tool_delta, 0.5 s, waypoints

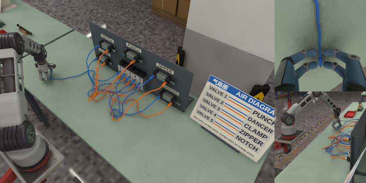R -676 1078 1114, -6 100 0, -5 -1 -100, 14, tips 18 -15 131, 18 15 131, -18 15 130, -18 -15 131. Base. Camera 1089, -2 74 67, 100 2 0

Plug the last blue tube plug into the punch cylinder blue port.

R501500516500500500501t500500499i500500500m500500500r500500500
